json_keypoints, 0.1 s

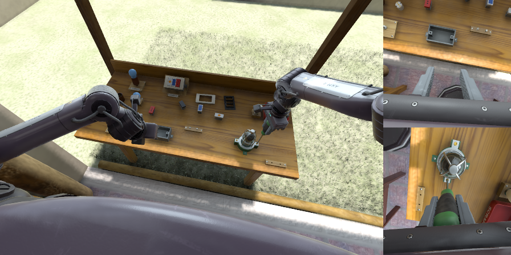R 599 -228 176, 0 -1 -100, 95 30 0, 29. L 421 239 274, 42 4 -91, 10 -99 0, 44. Base. Head 11 57. Camera 124 15 843, 53 11 -84, 20 -98 0
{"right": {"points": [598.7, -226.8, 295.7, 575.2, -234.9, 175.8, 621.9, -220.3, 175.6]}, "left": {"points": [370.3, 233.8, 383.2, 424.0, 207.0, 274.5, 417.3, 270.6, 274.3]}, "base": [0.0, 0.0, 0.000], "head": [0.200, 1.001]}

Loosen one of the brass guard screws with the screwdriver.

{"right": {"points": [598.2, -228.0, 298.2, 588.8, -230.8, 178.2, 608.1, -225.0, 178.3]}, "left": {"points": [370.5, 233.8, 383.1, 424.1, 207.0, 274.4, 417.4, 270.6, 274.2]}}
